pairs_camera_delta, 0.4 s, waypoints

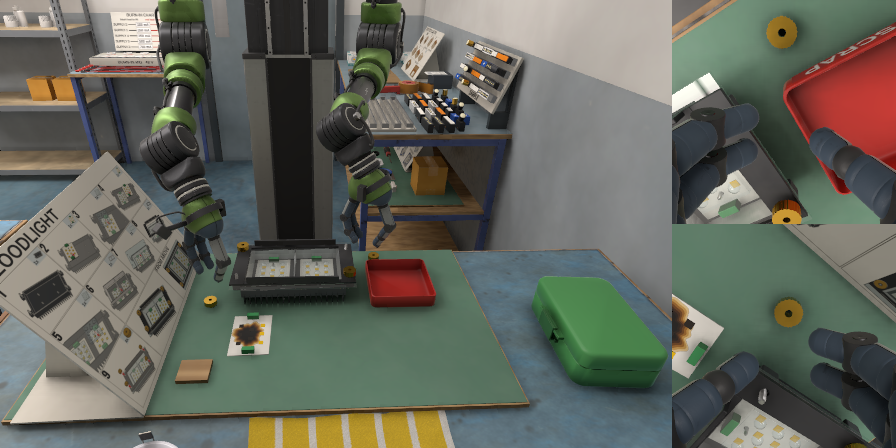R -239 86 824, 0 86 50, -73 -35 59, 30, tips 0 -24 145, 12 23 147, -12 23 147. L 66 27 917, -2 86 50, 85 28 -44, 30, tips 0 24 146, 12 -23 147, -12 -23 147. Base. Camera 1347, 1 -87 -50

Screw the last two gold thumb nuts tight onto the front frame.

R: position x=-6 y=+36 z=+6 rotation rx=+0.0 ry=-1.1 rz=-0.1 thumb thumb_x=+0 thumb_y=+0 thumb_z=+0 index index_x=+0 index_y=+0 index_z=+0 middle middle_x=+0 middle_y=+0 middle_z=+0 | L: position x=+24 y=+10 z=+68 rotation rx=+0.8 ry=-29.8 rz=-17.5 grip=+1 thumb thumb_x=+0 thumb_y=+0 thumb_z=+0 index index_x=+0 index_y=-1 index_z=+0 middle middle_x=+0 middle_y=+0 middle_z=+0 | base forward=+0 left=+0 turn_left=+0.0
